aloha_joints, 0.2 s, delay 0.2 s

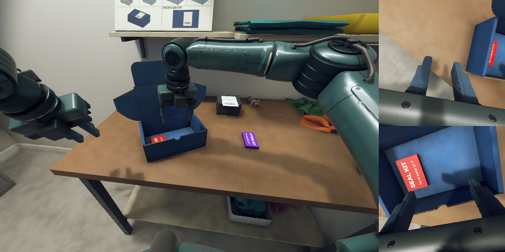R joints 110 17 -99 81 104 -84 55, 518 -32 130, 14 4 -99, 15 -99 -2, 78. L joints 133 59 -113 127 93 -75 81, 427 211 161, 45 -6 -89, 21 -96 17, 30. Torso joints 249. Base. Head -9 36. Camera 116 -13 392, 80 -12 -59, -15 -99 0
[2.323, 1.025, -1.964, 2.210, 1.631, -1.309, 1.416, 0.28, 1.928, 0.290, -1.727, 1.412, 1.808, -1.474, 0.954, 0.71, 0.249, 0.000, 0.000, 0.000, -0.150, 0.633]

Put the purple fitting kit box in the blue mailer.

[2.324, 1.024, -1.963, 2.210, 1.632, -1.310, 1.416, 0.28, 1.970, 0.585, -1.772, 1.619, 1.797, -1.479, 0.999, 0.74, 0.248, 0.000, 0.000, 0.000, -0.149, 0.633]
